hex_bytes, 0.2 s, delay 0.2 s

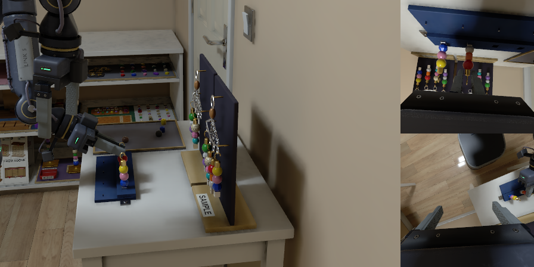R -251 326 855, -12 99 0, 14 2 99, 110. L -193 506 1124, 86 50 14, -16 0 99, 17. Base. Camera 594, 0 38 92, 100 0 0

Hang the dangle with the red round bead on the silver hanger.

8008008008008008000007E47FB7F3800800800FF9800800800
